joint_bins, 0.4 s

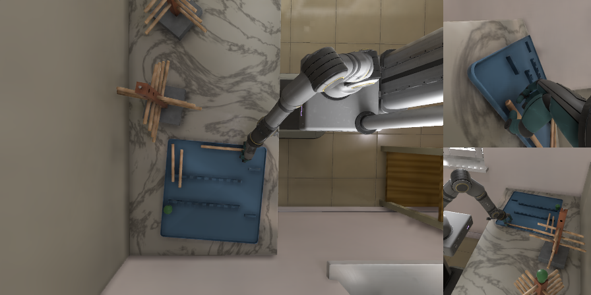R joints -11 41 23 122 -19 -18 -43, 399 275 11, 33 -6 -94, 18 98 0, 10, tips 14 24 90, 14 56 92, 6 36 62. Torso joints 569. Base. Camera 516 226 1106, -3 3 -100, -100 -1 3

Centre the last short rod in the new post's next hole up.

118 132 124 121 135 129 127 32 128 128 128 128 128 128 128 128 128 128 128 128 128
